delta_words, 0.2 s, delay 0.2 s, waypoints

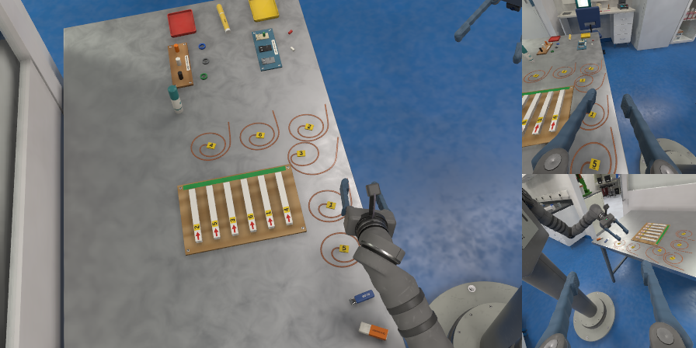R 432 1040 966, -52 43 -74, -80 6 60, 124. L 130 1198 698, -5 48 88, 98 19 -5, 52. Camera 1326, -7 85 53, 100 8 0

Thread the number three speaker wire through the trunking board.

R right 0 tipaway 0 L left 6 down 31 away 66 tipnear 1 cw 4 tipleft 4
